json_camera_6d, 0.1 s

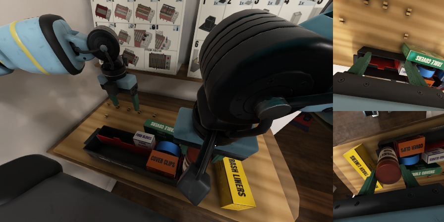R 75 96 256, 4 63 78, -95 -21 22, 55. L -157 -24 430, 0 72 70, 95 21 -22, 82. Base. Camera 478, 0 -72 -70
{"right": {"position": [0.075, 0.096, 0.256], "rotation": [-0.297, 0.752, -0.588, -0.954, -0.207, 0.218], "gripper": 0.055}, "left": {"position": [-0.157, -0.024, 0.430], "rotation": [0.301, -0.666, 0.683, 0.954, 0.211, -0.215], "gripper": 0.082}, "base": [0.000, 0.000, 0.000]}

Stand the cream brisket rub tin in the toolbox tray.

{"right": {"position": [0.074, 0.101, 0.263], "rotation": [-0.297, 0.750, -0.590, -0.954, -0.208, 0.216], "gripper": 0.046}, "left": {"position": [-0.157, -0.024, 0.430], "rotation": [0.301, -0.666, 0.683, 0.954, 0.211, -0.215], "gripper": 0.082}, "base": [0.000, 0.000, 0.000]}
